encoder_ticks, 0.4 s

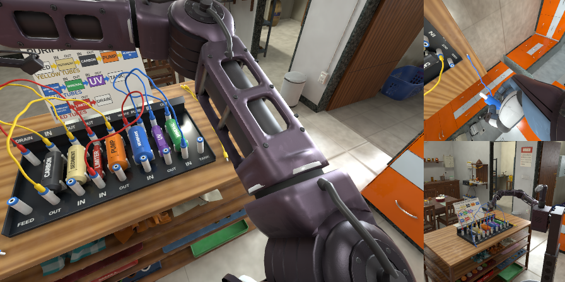R joints 112 19 -92 83 107 -44 -103, 580 115 430, 85 40 -34, -52 65 -55, 3, tips 14 27 90, 15 48 92, 6 38 53, -9 36 47, -18 35 43. Torso joints 745. Base. Head -41 46. Camera 113 -54 608, 53 -46 -72, -65 -76 0
3327,2261,1002,2998,3270,1544,874,3,14,27,90,15,48,92,6,38,53,-9,36,47,-18,35,43,745,0,0,2048,1584,2568

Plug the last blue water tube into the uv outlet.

3267,2428,977,3128,3262,1582,803,0,17,47,78,19,28,78,6,38,52,-9,36,47,-18,35,43,744,0,0,2048,1584,2568
